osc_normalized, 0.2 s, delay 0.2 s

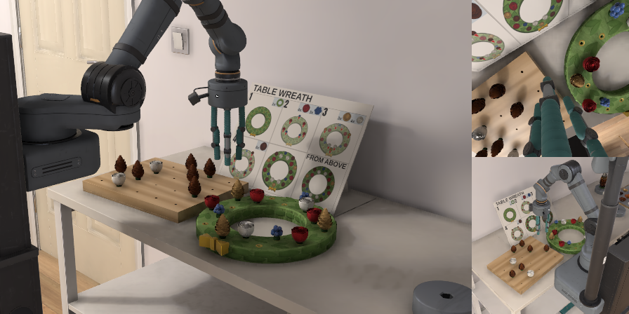R 526 -88 128, 0 0 -100, 24 -97 0, 49. Camera -645 -1271 649, 68 67 -30, 70 -71 1

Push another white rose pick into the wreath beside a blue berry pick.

[-0.045, 0.290, -0.002, 0.010, -0.004, 0.034, 0.24]
